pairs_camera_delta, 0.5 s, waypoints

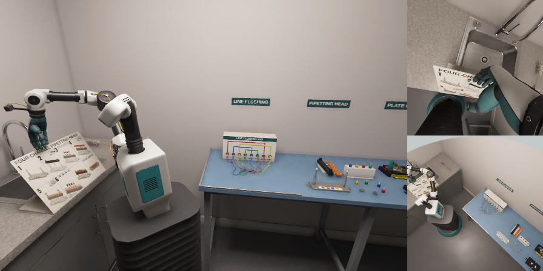R -788 46 1003, 40 91 1, -78 34 53, 54, tips 15 13 124, 21 82 125, 4 82 125, -12 81 122, -28 83 110. Base. Camera 746, 0 -94 -34

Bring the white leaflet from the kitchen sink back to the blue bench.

position x=-56 y=-35 z=+77 rotation rx=+4.6 ry=-19.3 rz=-8.0 grip=-6 thumb thumb_x=+0 thumb_y=+2 thumb_z=+0 index index_x=+0 index_y=-3 index_z=+0 middle middle_x=+0 middle_y=-3 middle_z=+0 ring ring_x=+0 ring_y=-1 ring_z=+0 little little_x=+0 little_y=-1 little_z=+0 | base forward=+0 left=+0 turn_left=+0.0
